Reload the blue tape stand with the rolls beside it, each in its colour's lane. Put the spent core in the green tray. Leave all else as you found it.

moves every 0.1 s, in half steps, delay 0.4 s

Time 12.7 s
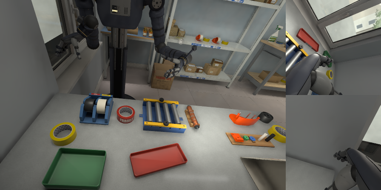C538 R408586431498587450400500505096t515488623i521606624m504606625r487607622l472604602e417594515 L542577424404483476483465592096t515512623i521394624m504394625r487393622l472396602e550590530

hold
B505500506
B516500521
L502502498 B529501538
R504502490 B537502549
B536502547
B527501533
R498498508 B512500514
L494492510
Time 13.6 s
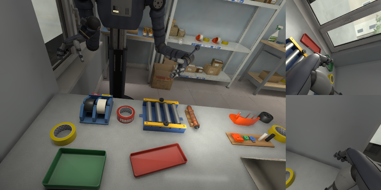C538 R420586415503586450400500494096t515488623i521606624m504606625r487607622l472604602e421594500 L554577422407483466474465590096t515512623i521394624m504394625r487393622l472396602e552590528

hold
hold
L502504494
R502502496
hold
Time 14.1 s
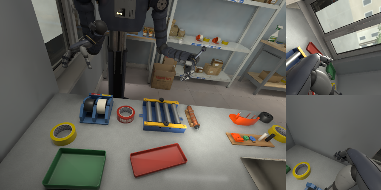C538 R429586406506587450401500489096t515488623i521606624m504606625r487607622l472604602e424594490 L562577421410483461469465588096t515512623i521394624m504394625r487393622l472396602e553590527

hold
hold
hold
hold
R500498498498500500500
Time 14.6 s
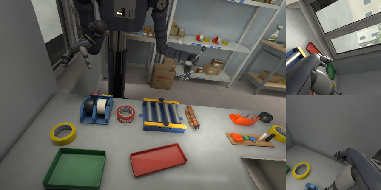C538 R428586406506587450401500489096t515488623i521606624m504606625r487607622l472604602e424594490 L562577420410483461469465588096t515512623i521394624m504394625r487393622l472396602e553590527

R496496494496500502500
R495494486492500504500
R493490476486500505500e496500500
R491484468480500507500e498500502
R490478461476500507500e494500500
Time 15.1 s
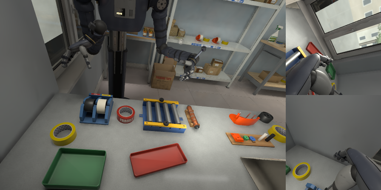C538 R428585405505586449401499489096t515488623i521606624m504606625r487607622l472604602e424594490 L562577420410483461469465588096t515512623i521394624m504394625r487393622l472396602e553590527

R488474455472498509500e490500498
R490468452467496511500e486502497
R492462448463494512500e484502497
R496458446459492514500e484502497
R502454446457488514500e482500497
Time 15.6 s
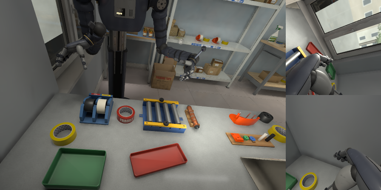C538 R426581397501577436401492489096t515488623i521606624m504606625r487607622l472604602e423594490 L562577420410483461468465588096t515512623i521394624m504394625r487393622l472396602e553590527

R510452446457482514500e482500497
R516452449455478514500e480500497
R524454451455474512500e480500495
R534456455459468514500e478500495
R542462460461464514500e478498495
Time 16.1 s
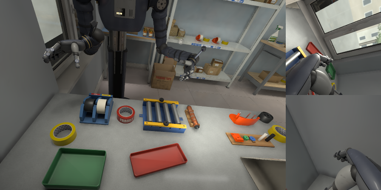C538 R425569381499549413404475487096t515488623i521606624m504606625r487607622l472604602e419595488 L562577420410483461468465588096t515512623i521394624m504394625r487393622l472396602e553590527

R548472466465460512500e478498495
R553482472471456513500e478498495
R559494481477452513500e478498495
R559508487483448511500e476498495
R556522495490446510500e476498495
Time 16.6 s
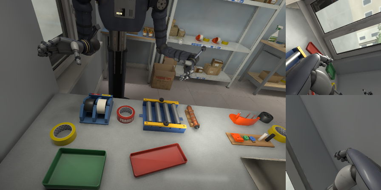C538 R434556368522515404415455474096t515488623i521606624m504606625r487607622l472604602e414595487 L562577420410483461468465588096t515512623i521394624m504394625r487393622l472396602e553590527

R554534500498446510500e478498495
R548546506506448510500e480498495
R538554512512450511500e480496495
R523562515516452509500e480496495
R509568516524456505500e480496497
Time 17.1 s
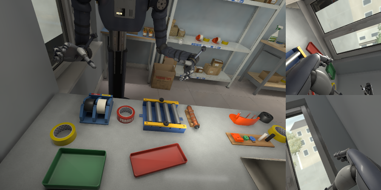C538 R451557365562505422439441447096t515488623i521606624m504606625r487607622l472604602e408594485 L562577420410483461469465588096t515512623i521394624m504394625r487393622l472396602e553590527

R497564520528460501500e482496497
R483562521530466501500e484496499
R473556521532470499500e488498501
R465550522534476496500e490498502
R459544522532480493500e490498504
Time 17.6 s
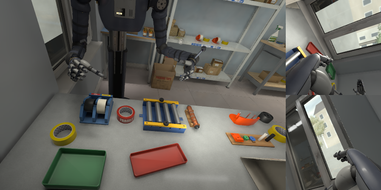C538 R460574369589519458473448419096t515488623i521606624m504606625r487607622l472604602e404593484 L562577420410483461468465588096t515512623i521394624m504394625r487393622l472396602e553590527

R455536520530484491500e492498506
R455528520528488491500e494498504
R459522518526492493500e496498506
R465516516522492493500e496498504
R471512515516494493500e498500502
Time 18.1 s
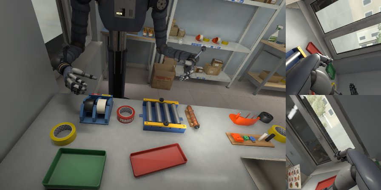C538 R451588377597522488493476403096t515488623i521606624m504606625r487607622l472604602e401593484 L562577420410483461469465588096t515512623i521394624m504394625r487393622l472396602e553590527

R477510511512496495500e498500502
R486506507508498498500e498500502
R494502504504498500500
hold
R500500500500500500500
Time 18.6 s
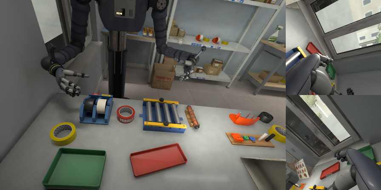C538 R442593382599516499499497400096t515488623i521606624m504606625r487607622l472604602e399592486 L562577420410483461469465588096t515512623i521394624m504394625r487393622l472396602e553590527

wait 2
L498500500
L492504496502502498500
L480510489504504498500
L467516482506508496500
L451524476508512492500e495504480
L437532469513514489500e493506474
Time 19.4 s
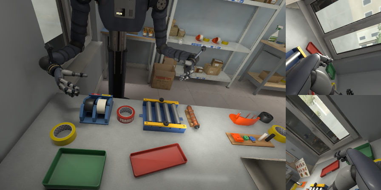C538 R440593383599516500500500400096t515488623i521606624m504606625r487607622l472604602e399592486 L562577420410483461468465588096t515512623i521394624m504394625r487393622l472396602e553590527

L423538467515518485500e495506470
L411540466515520481500e496506466
L401542466515522477500e494504462
L393544467515524473500e494504458
L389546471515526469500e494502454
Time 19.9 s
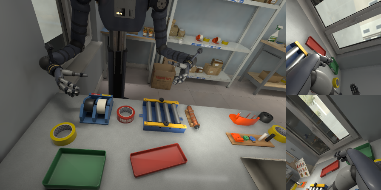C538 R440593383599516500500500400096t515488623i521606624m504606625r487607622l472604602e399592486 L551583415406491468474460588096t515512623i521394624m504394625r487393622l472396602e552591523

L385546475514526465500
L387546479510526458500
L391542483506526454500
L396538487502524450500e492498446
L404534492496522448500e494494446
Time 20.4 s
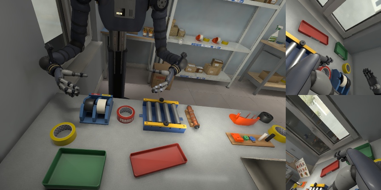C538 R440593383599516500500500400096t515488623i521606624m504606625r487607622l472604602e399592486 L520598407402520493484452586096t515512623i521394624m504394625r487393622l472396602e550592509

L414526492490522446500e492492446
L422518491484520445500e490490446
L432512491478518445500e492488448
L440506491474518447500e492486450
L448498492470516451500e492486452
